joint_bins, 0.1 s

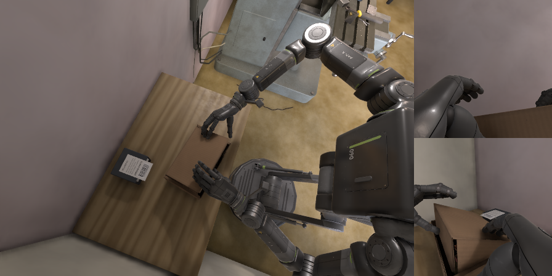R joints 79 45 -107 96 20 10 97, 487 -35 145, -10 74 -67, 83 43 36, 96, tips 15 -12 123, 20 98 126, 4 107 125, -12 109 121, -28 105 102. L joints 0 23 -18 118 -5 -14 51, 491 116 185, 71 -53 -47, -61 -13 -78, 90, tips 14 6 124, 21 -100 125, 4 -99 125, -12 -99 122, -28 -99 105. Torso joints 336. Base. Camera 520 256 869, 1 -34 -94, -95 -30 10

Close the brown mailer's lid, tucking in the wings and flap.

126 129 130 131 128 126 126 255 128 128 128 129 128 128 128 128 128 128 128 128 128 128 128 122 129 130 135 128 126 128 234 128 128 128 128 128 128 128 128 128 128 128 128 128 128 128 128 128 128 128
